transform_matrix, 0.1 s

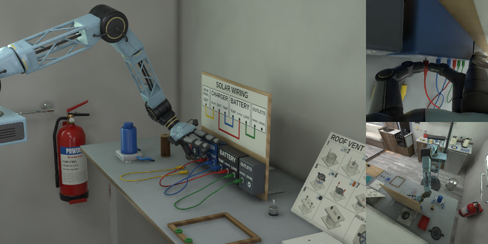R 898 -122 66, 32 -67 -67, -16 -74 66, 6, tips 0 -18 159, 30 112 167, 0 11 161, -30 125 157. Camera -490 -1793 780, 59 77 -25, 79 -61 0
matrix: 0.935 -0.159 0.317 0.898 0.101 -0.738 -0.668 -0.122 0.340 0.656 -0.674 0.066; gripper: 0.006; thumb: 0.000 -0.018 0.159; index: 0.030 0.112 0.167; middle: 0.000 0.011 0.161; ring: -0.030 0.125 0.157

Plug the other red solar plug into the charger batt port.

matrix: 0.934 -0.160 0.318 0.899 0.101 -0.738 -0.668 -0.123 0.342 0.656 -0.673 0.067; gripper: 0.008; thumb: 0.000 -0.019 0.159; index: 0.030 0.114 0.166; middle: 0.000 0.012 0.161
